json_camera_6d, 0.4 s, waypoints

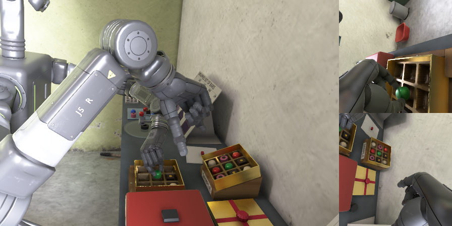R 48 47 499, 40 91 11, 41 -29 86, 72, tips 15 -12 123, 16 105 124, 6 44 75, -10 40 66, -21 39 60. L -42 193 857, 28 96 5, 59 -21 78, 10, tips 15 -29 124, 16 -64 125, 7 -45 65, -10 -42 57, -22 -41 53. Base. Camera 542, 8 -93 -35
{"right": {"position": [0.048, 0.047, 0.499], "rotation": [-0.815, 0.302, 0.494, 0.415, -0.291, 0.862], "gripper": 0.072, "thumb": [0.015, -0.012, 0.123], "index": [0.016, 0.105, 0.124], "middle": [0.006, 0.044, 0.075], "ring": [-0.010, 0.040, 0.066], "little": [-0.021, 0.039, 0.060]}, "left": {"position": [-0.042, 0.193, 0.857], "rotation": [-0.759, 0.196, 0.621, 0.586, -0.211, 0.783], "gripper": 0.010, "thumb": [0.015, -0.029, 0.124], "index": [0.016, -0.064, 0.125], "middle": [0.007, -0.045, 0.065], "ring": [-0.010, -0.042, 0.057], "little": [-0.022, -0.041, 0.053]}, "base": [0.000, 0.000, 0.000]}

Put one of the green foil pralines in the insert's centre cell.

{"right": {"position": [0.048, 0.047, 0.499], "rotation": [-0.815, 0.302, 0.494, 0.415, -0.291, 0.862], "gripper": 0.072, "thumb": [0.015, -0.012, 0.123], "index": [0.016, 0.106, 0.124], "middle": [0.006, 0.043, 0.075], "ring": [-0.010, 0.040, 0.066], "little": [-0.022, 0.039, 0.061]}, "left": {"position": [-0.043, 0.204, 0.861], "rotation": [-0.758, 0.199, 0.621, 0.585, -0.213, 0.783], "gripper": 0.000, "thumb": [0.016, -0.035, 0.123], "index": [0.017, -0.057, 0.123], "middle": [0.007, -0.045, 0.065], "ring": [-0.010, -0.042, 0.058], "little": [-0.021, -0.041, 0.053]}, "base": [0.000, 0.000, 0.000]}
